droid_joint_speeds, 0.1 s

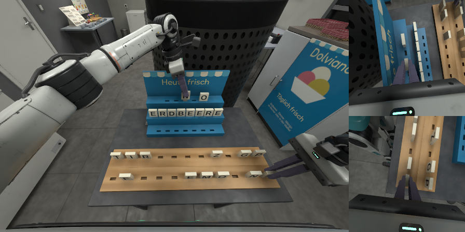R joints 59 101 -76 128 -78 66 -68, 276 -349 904, -1 31 -95, 100 2 0, 11. L joints 90 -2 -72 42 -91 89 -45, 589 -52 1025, 0 -31 -95, -100 -1 0, 11. Torso joints 386. Base. Head 0 48. Camera 149 0 1353, 67 0 -74, 0 -100 0

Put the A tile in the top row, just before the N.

[0.00, 0.00, 0.00, 0.00, 0.00, 0.00, 0.00, 1.00, -0.08, 0.04, -0.03, 0.08, -0.02, -0.07, 0.01, 1.00, 0.000, 0.000, 0.000, 0.00, 0.00, 0.00]
